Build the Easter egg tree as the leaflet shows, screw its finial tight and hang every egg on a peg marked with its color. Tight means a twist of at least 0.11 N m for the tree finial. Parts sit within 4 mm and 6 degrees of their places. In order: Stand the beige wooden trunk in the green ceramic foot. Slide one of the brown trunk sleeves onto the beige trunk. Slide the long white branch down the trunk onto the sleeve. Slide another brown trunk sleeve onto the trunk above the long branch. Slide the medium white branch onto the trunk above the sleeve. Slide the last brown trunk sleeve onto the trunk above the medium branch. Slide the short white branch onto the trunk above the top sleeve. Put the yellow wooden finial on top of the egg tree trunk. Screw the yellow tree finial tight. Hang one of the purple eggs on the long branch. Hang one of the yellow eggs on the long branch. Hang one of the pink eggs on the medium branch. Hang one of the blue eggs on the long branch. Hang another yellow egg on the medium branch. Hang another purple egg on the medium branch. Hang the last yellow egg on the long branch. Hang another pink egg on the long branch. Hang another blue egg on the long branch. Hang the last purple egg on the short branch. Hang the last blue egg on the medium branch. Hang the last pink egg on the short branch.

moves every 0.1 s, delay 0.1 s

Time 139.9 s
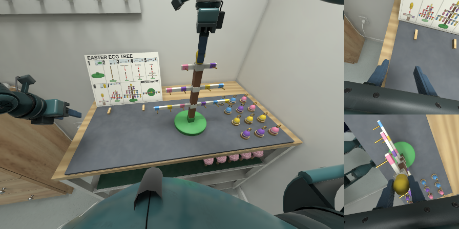C544 R522539358502600499523501597030e576499310 L397584333491582556599500516056e365547238

R500500500501553500500
R500500500501554500500e497491494
R500500501501551499500
R500500501501538499500
R500500500501525499500
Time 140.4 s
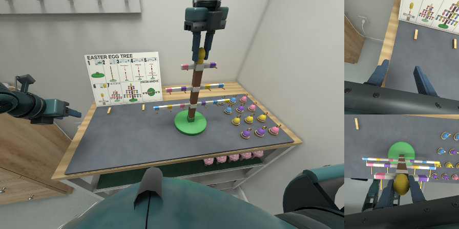C544 R522539358501600498593500537030e574495307 L397584333491582556599500516056e365547238

R501500500500519499500e498495497
R501500500500517499500
R500500500500517499500
R500500500501520499500
R500500500501532499500e496493495
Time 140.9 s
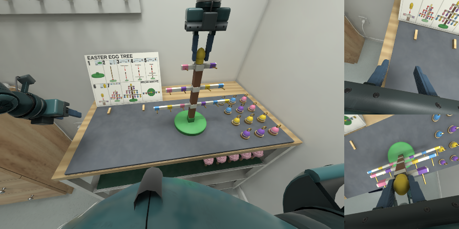C544 R522539358501600498600499501030e574493306 L397584334491582556599500516056e365547238

R501500500501546499500e498496497
R500500500500552499500
R501500500500553500500e500500500
R500500500500554500500
R500500500501554499500e500500500
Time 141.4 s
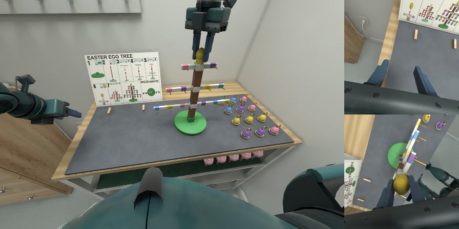C544 R522539358500600499565499424030e573491304 L397584333491582556599500516056e365547238

R500500500501554499500
R500500500500549500510e501501501
R500500500500531500500
hold
hold
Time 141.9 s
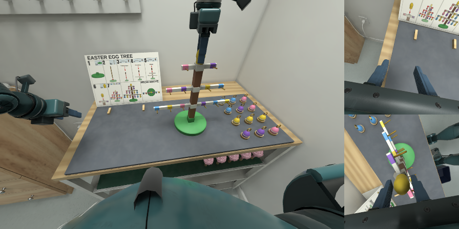C544 R522539358501600499492499400040e573492305 L397584333491582556599500516056e365547238

R499500500500496500500
R500500500500478500500
R500500500500458500500
R500500500499448500500
R500500500499447501500e504509506
